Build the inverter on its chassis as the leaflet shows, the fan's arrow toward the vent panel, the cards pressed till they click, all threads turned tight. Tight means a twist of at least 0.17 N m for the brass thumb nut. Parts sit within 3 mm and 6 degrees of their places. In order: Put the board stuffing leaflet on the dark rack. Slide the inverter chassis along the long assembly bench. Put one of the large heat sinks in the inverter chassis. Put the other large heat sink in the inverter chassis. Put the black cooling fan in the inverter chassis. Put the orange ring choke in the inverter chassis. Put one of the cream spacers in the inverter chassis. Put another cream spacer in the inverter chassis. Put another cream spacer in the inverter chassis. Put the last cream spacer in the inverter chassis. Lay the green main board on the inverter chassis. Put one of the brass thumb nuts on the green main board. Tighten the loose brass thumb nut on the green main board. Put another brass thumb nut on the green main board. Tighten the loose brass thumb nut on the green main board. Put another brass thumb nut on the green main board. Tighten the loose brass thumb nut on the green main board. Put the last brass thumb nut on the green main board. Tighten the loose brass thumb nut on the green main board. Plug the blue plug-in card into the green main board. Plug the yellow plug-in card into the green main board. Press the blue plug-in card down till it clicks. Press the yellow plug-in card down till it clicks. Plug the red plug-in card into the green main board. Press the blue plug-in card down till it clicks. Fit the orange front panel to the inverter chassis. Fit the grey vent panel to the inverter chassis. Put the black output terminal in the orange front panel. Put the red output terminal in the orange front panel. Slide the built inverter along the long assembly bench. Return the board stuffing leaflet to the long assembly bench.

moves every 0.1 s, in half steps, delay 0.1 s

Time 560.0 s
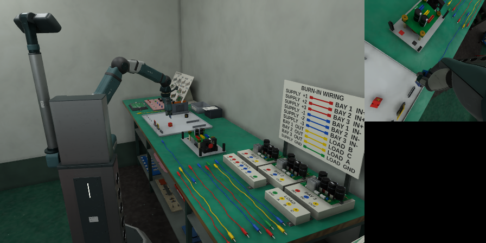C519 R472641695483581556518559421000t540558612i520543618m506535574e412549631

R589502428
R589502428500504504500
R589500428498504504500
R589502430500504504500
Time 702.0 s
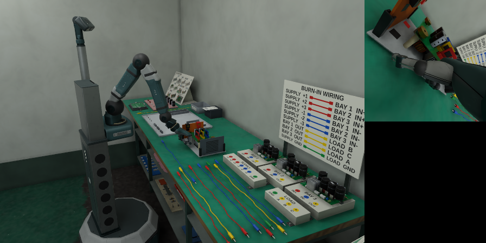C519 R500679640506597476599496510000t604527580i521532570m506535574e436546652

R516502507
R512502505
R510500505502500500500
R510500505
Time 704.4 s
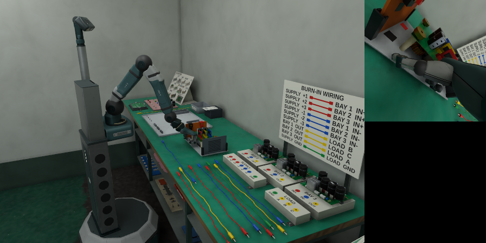C519 R507679643507598479599495509000t604527580i521532570m503531571e440548654

R503500480498502502500m502503503
R511500479
R515500485
R516500495
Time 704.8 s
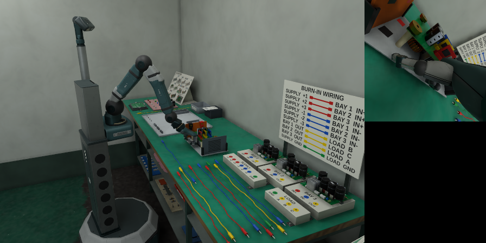C519 R508679639506597478600496508000t604527580i521532570m505535574e440549652

R518500503
R530500506502500500500
R540500507
R546500501498498502500m501501500
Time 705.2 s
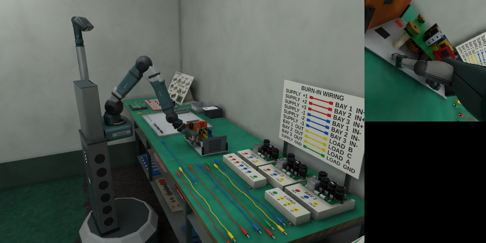C519 R511679642508598481600493507000t604527580i521531568m505534574e441549653

R540500497500498504500m501502501
R540500495
R540500497500498506500m500502502
R540500497m499502503
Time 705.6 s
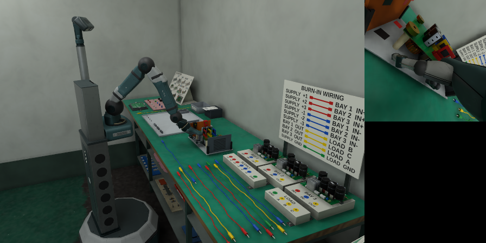C519 R518679645509598482599492507000t604527580i521531568m506535574e444552654

R540500497500498506500m499501503
R536500494m498500502
R529500492m499499501
R519500489m499498499
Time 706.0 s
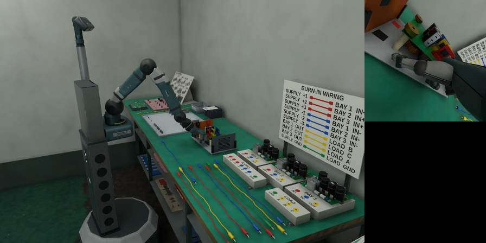C519 R523679647509598484599492508000t604527580i521531568m505536576e446554655

R515500489498500506500m500498497
R511500487498500506500m501498496
Rm501500498
Rm501501500
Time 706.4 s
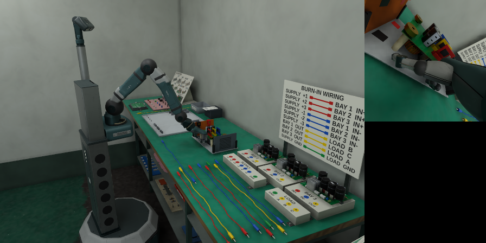C519 R524679648510598484599492508000t604527580i521531568m505533573e447554655

Ri500501502m500501502
R505500484
hold
R503500488
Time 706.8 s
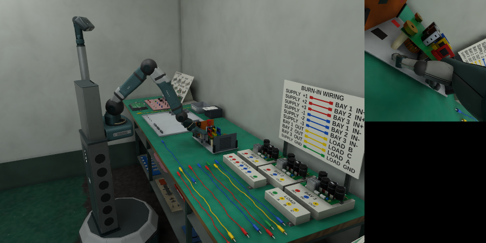C519 R525679646509598483599493508000t604527580i521532570m505534574e447554655

R499500492498498502500
R496500498496496502500
R494498502496494502500
R494498504496494502500
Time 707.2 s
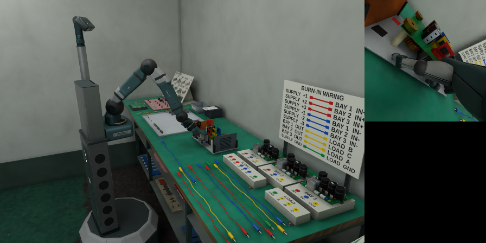C519 R525679646508598481599494510000t604527580i521532570m505534574e446554655

R491500507
R489500515500496500500
R497500518
R507500514
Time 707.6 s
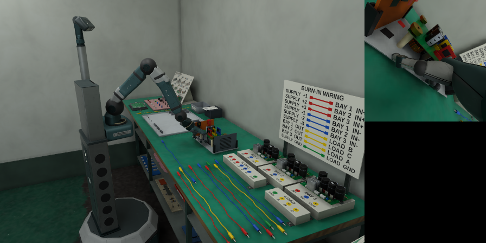C519 R523679648508598480599494514000t604527580i521532570m505534574e446553656

R519502511
R525500510502500500500
R535500510m500501500
R548500509
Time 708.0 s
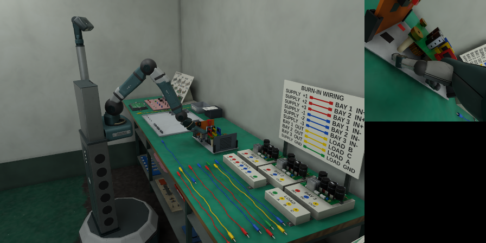C519 R526679651510598483599492513000t604527580i521531568m505534573e447555657

R552500503498496506500m501503501
R552500499498498506500m501504503
R548500495m500504504
R546500495500498506500m500504506
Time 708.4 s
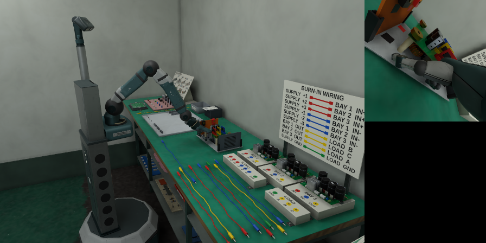C519 R533679654511598484599491514000t604527580i521531569m506536573e450557658

R548500497m499503506
R548500499m499501506
R548500497500500506500m499499504
R546500499m499497501
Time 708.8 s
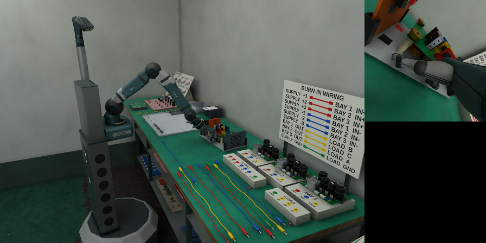C519 R540679656511598485599491514000t604527580i521531569m505536577e453560659

R542500497m499497496
R534500496498498506500m500497492
R525500492m501500493
Rm501501498
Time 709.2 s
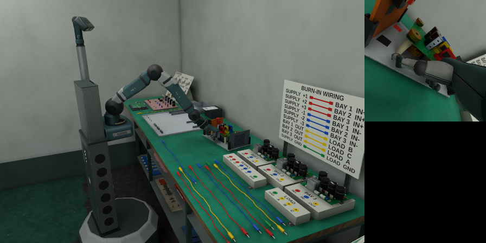C519 R546679658511598486599491514000t604527580i521531568m505533573e455563660

Rm501502502
hold
hold
hold
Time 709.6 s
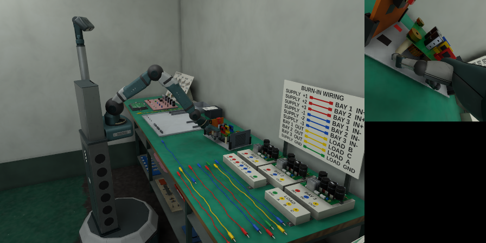C519 R547679658511598485598491515000t604527580i521531569m506535573e455563660

hold
R503500488498500504500
R499500490496496504500
R496500494494494504500
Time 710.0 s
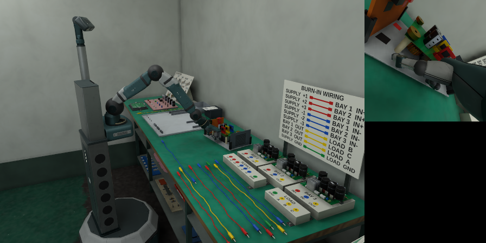C519 R547679657510598484598493516000t604527580i521532570m506535574e455564659

R494498498494494502500
R494498498496494502500
R494500500496494502500
R491500509
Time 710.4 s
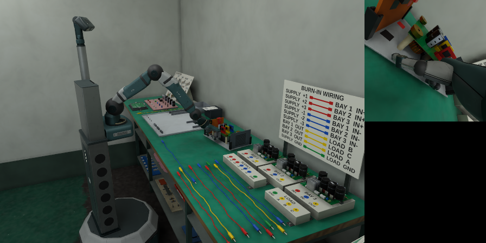C519 R546679656509598481598495520000t604527580i521532570m506535574e455563659

R487500521500496500500
R486500527502498500500
R488500527504500500500
R497500522
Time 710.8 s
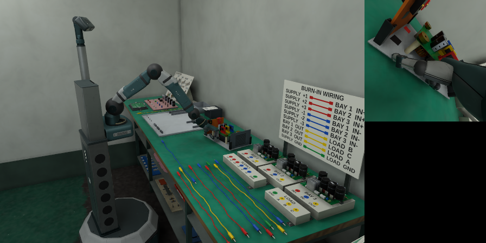C519 R543679661510598482597495522000t604527580i521532570m506535574e454562661

R505500516502500500500
R513500511
R522500507
R534500504
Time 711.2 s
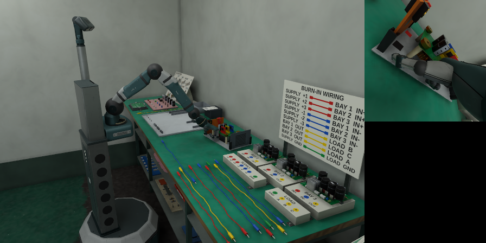C519 R544679663510598483597494522000t604527580i521531569m506535574e454562662

R544500503m499500501
R548500495m499501502
R545500491m499502504
R541500491m500503505
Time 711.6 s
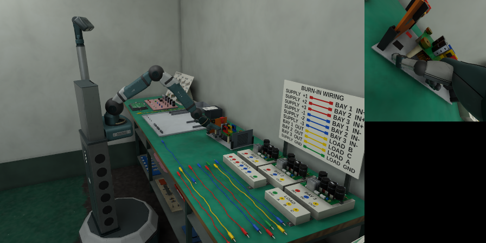C519 R551679666512598484597492523000t604527580i521531569m505534573e457566663

R535498492500500506500m500504506
R525498490m501505506
Rm501505505
R513498489m502505503
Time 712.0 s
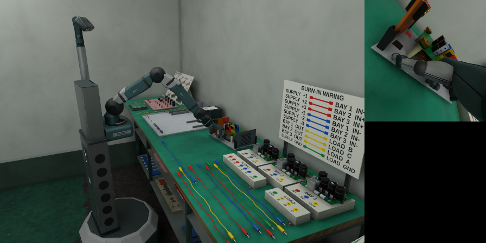C519 R554679665512598484597492523000t604527580i521532570m506536576e458567663

Rm501503501
Rm501500498
Rm499497496
R506500494500500504500m498495495
